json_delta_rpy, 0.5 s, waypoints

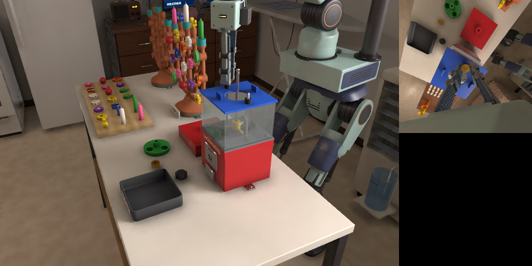R 534 127 274, 1 0 -100, -81 -59 -1, 23. Base. Camera 1033 771 578, -46 -73 -51, -84 55 -3

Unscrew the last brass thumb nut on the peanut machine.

{"arm": {"position": {"x": 0.1, "y": -1.4, "z": 0.0}, "rotation": {"roll": -0.3, "pitch": -0.2, "yaw": 49.1}, "grip": 0.09}, "base": {"forward": -0.2, "left": 0.0, "turn_left": 0.0}}
